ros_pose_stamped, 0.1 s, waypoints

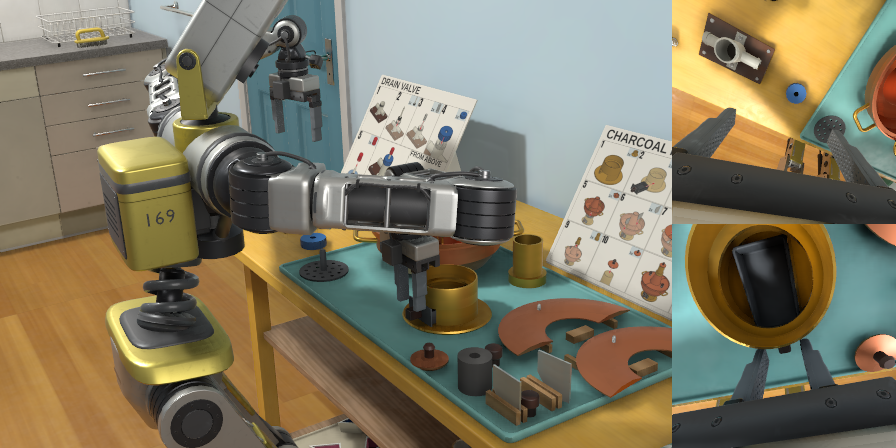R 331 -120 59, 1 0 -100, 9 -100 0, 39. L 337 370 248, 0 0 -100, 31 -95 0, 110. Base. Camera -314 -1312 712, 37 86 -35, 91 -42 -6
right_pose: {position: {x: 0.3313, y: -0.1196, z: 0.0587}, orientation: {x: 0.999, y: 0.045, z: 0.006, w: 0.000}}
right_gripper: {position: 0.0387}
left_pose: {position: {x: 0.3369, y: 0.3700, z: 0.2481}, orientation: {x: 0.988, y: 0.157, z: 0.001, w: 0.002}}
left_gripper: {position: 0.1100}
base: {forward: 0.0000, left: 0.0000, turn_left: 0.000}

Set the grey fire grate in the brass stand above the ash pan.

right_pose: {position: {x: 0.3158, y: -0.0884, z: 0.0899}, orientation: {x: 0.993, y: 0.113, z: 0.024, w: 0.001}}
left_pose: {position: {x: 0.3369, y: 0.3692, z: 0.2485}, orientation: {x: 0.988, y: 0.157, z: 0.001, w: 0.002}}
base: {forward: -0.0002, left: -0.0004, turn_left: 0.000}
